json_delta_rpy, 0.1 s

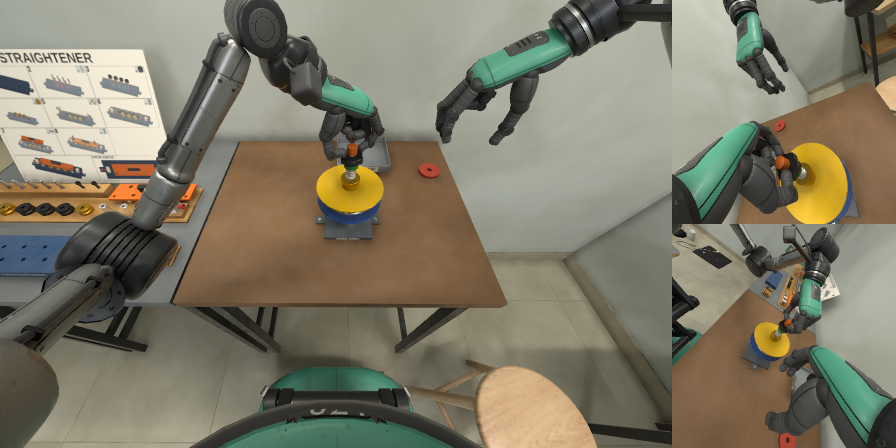R 486 -221 1050, -1 0 -100, 17 99 0, 62, tips 15 8 124, 24 85 126, 6 86 126, -10 40 66, -22 39 60. L 487 -28 1010, 2 -6 -100, -39 92 -7, 11, tips 18 -28 106, 18 -64 108, 6 -44 74, -10 -40 66, -21 -39 60. Base. Head 0 45. Camera 142 0 1268, 60 0 -80, 0 -100 0

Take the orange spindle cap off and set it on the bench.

{"left": {"grip": 0.06, "index": {"index_x": 0.2, "index_y": 1.8, "index_z": 0.1}}}
